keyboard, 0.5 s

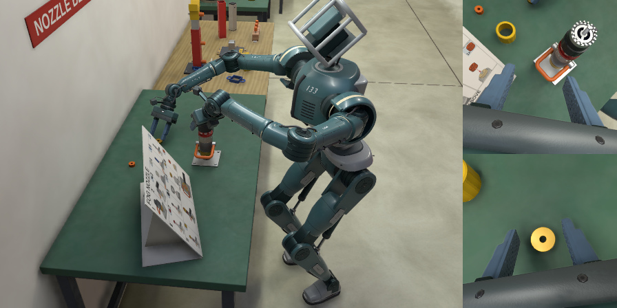R -333 1074 1598, -34 77 -53, -84 0 54, 54. L -116 853 1339, -33 76 55, 85 0 52, 62. Base. Camera 1114, -1 59 80, 100 1 0

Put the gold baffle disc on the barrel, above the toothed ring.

R> d1 f13
